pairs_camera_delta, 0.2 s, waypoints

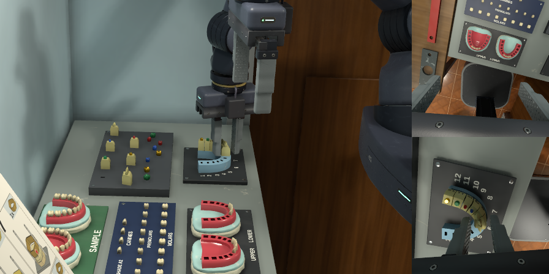R 38 20 1303, -3 92 40, 95 -10 31, 27. L 60 -66 918, -4 92 40, -19 -40 90, 110. Base. Camera 580, 4 -92 -40

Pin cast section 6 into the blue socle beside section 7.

R: position x=+0 y=-3 z=-2 grip=+5 | L: position x=+0 y=+0 z=+0 | base forward=+0 left=+0 turn_left=+0.0
